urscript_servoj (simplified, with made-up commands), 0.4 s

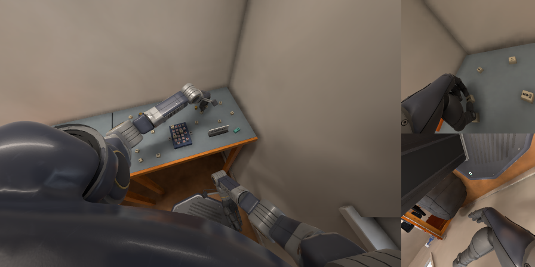R joints -29 20 -37 24 28 -109 8, 108 -149 656, -73 -62 27, -19 -19 -96, 96, tips 15 -12 123, 21 106 124, 4 106 125, -13 107 122, -28 104 102. L joints 39 48 -73 73 28 -53 26, 625 187 825, 6 -1 -100, -99 10 -6, 5, tips 18 -32 107, 19 -60 108, 6 -44 69, -10 -40 62, -21 -39 56. Torso joints 593. Base. Camera 98 24 1438, 48 18 -86, 34 -94 0
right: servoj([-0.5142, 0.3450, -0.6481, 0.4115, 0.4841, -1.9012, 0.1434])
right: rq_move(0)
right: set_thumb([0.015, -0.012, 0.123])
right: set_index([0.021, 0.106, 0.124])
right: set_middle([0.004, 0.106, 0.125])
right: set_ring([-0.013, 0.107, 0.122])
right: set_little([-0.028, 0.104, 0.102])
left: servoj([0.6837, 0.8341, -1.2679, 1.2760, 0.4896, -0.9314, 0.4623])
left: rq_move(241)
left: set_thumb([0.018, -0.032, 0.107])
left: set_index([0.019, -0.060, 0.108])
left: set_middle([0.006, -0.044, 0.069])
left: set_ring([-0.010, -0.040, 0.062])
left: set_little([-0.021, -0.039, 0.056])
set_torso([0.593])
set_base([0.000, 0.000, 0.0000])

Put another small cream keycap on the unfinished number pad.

right: servoj([-0.5098, 0.3426, -0.6495, 0.4176, 0.4816, -1.9048, 0.1438])
left: servoj([1.2037, 0.8156, -1.5017, 1.6321, 0.9296, -0.9616, -0.1735])
left: rq_move(255)
left: set_thumb([0.017, -0.033, 0.105])
left: set_index([0.019, -0.055, 0.106])
left: set_middle([0.006, -0.044, 0.066])
left: set_ring([-0.010, -0.041, 0.060])
left: set_little([-0.021, -0.040, 0.054])
set_base([0.000, 0.000, 0.0002])
